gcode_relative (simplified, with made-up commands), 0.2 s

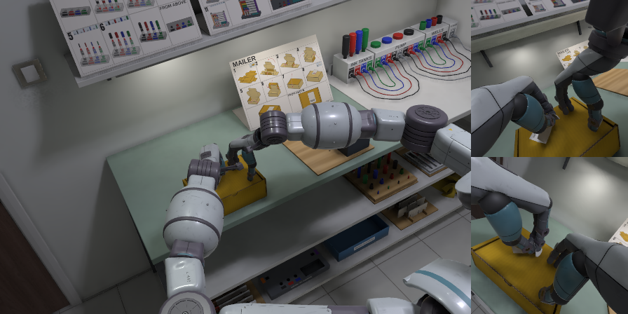R 893 237 906, -1 13 -99, 97 23 2, 60, tips 21 18 153, 30 98 154, 6 98 155. L 899 311 943, 27 -30 -91, -93 17 -33, 0, tips 22 -51 153, 30 -64 155, 6 -61 153. Base. Camera -107 655 1879, 71 -28 -64, -45 -88 -11

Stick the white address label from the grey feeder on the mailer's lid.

T1 G91 G1 X-0.2 Y-3.2 Z7.8 A0.0 B0.0 C0.0 S61.8
T1 M100 (middle) -0.1 1.2 0.1
T2 G91 G1 X-0.2 Y-0.4 Z0.2
